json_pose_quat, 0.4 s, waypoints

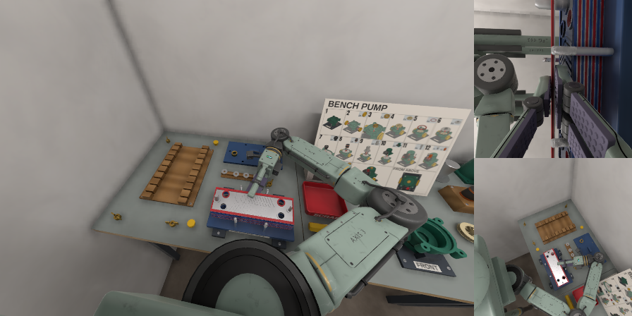R 488 7 83, -93 34 -14, 15 0 -99, 3. Base. Camera 234 13 518, 67 11 -74, 16 -99 0
{"arm": {"position": [0.488, 0.007, 0.083], "rotation": [0.545, -0.607, -0.450, 0.362], "gripper": 0.003}, "base": [0.000, 0.000, 0.000]}

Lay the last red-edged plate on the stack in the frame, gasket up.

{"arm": {"position": [0.506, 0.001, 0.085], "rotation": [0.545, -0.608, -0.452, 0.361], "gripper": 0.014}}
